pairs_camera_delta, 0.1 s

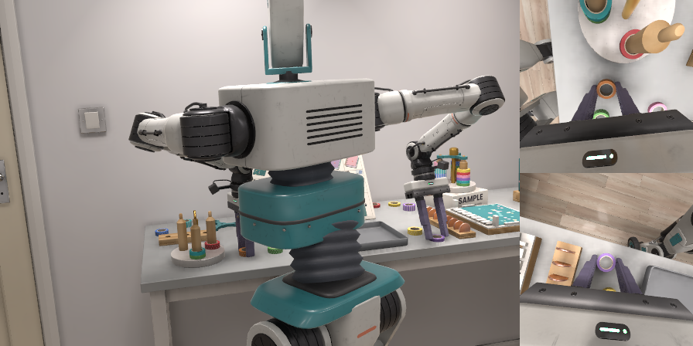R 530 184 1523, 16 98 -15, -95 11 -31, 45. L -40 225 1487, 6 98 19, -44 -14 88, 43. Base. Camera 509, -5 -98 -19

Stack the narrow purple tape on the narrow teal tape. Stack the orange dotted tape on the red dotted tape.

R: position x=-1 y=-6 z=-1 rotation rx=+0.1 ry=+0.0 rz=+0.0 grip=-15 | L: position x=+0 y=-7 z=-2 rotation rx=+0.0 ry=-0.5 rz=-0.1 grip=-13 | base forward=+0 left=+0 turn_left=+0.0
